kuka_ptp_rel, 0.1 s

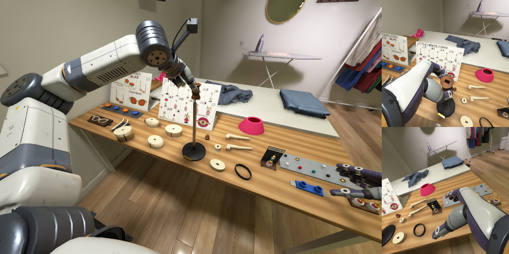R joints -1 40 25 133 -118 72 -117, 479 -292 215, 35 74 -57, 91 -43 0, 96, tips 15 -12 123, 21 106 124, 4 106 125, -13 107 122, -28 104 102. L joints 110 59 -81 114 72 -80 104, 570 208 378, 31 -49 -82, -82 -57 3, 30, tips 16 -23 124, 23 -69 126, 6 -69 125, -10 -42 56, -22 -42 51. Torso joints 590. Base. Head 23 39. Camera 128 34 573, 71 31 -63, 40 -92 0

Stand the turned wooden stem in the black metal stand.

R: PTP_REL {A1 -0.04, A2 -0.01, A3 0.06, A4 -0.03, A5 0.05, A6 -0.02, A7 -0.06}
L: PTP_REL {A1 -0.54, A2 0.30, A3 -0.19, A4 0.59, A5 -0.58, A6 0.39, A7 0.40}
L: GRIP(15.9)
